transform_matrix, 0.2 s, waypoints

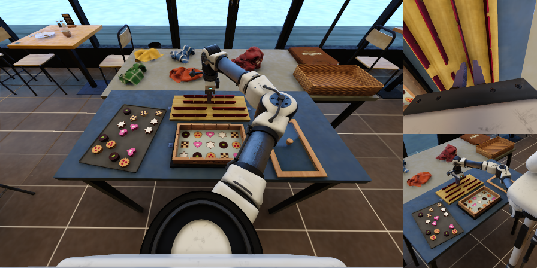R 863 -40 28, 0 0 -100, 100 -1 0, 15. Base. Head 0 52. Camera 246 0 511, 62 0 -78, 0 -100 0
matrix: 0.012 1.000 -0.003 0.863 1.000 -0.012 -0.003 -0.040 -0.003 -0.003 -1.000 0.028; gripper: 0.015
base: 0.000 0.000 0.000
head: 0.000 0.900

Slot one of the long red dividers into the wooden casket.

matrix: 0.013 1.000 -0.004 0.862 1.000 -0.013 -0.001 -0.041 -0.001 -0.004 -1.000 0.018
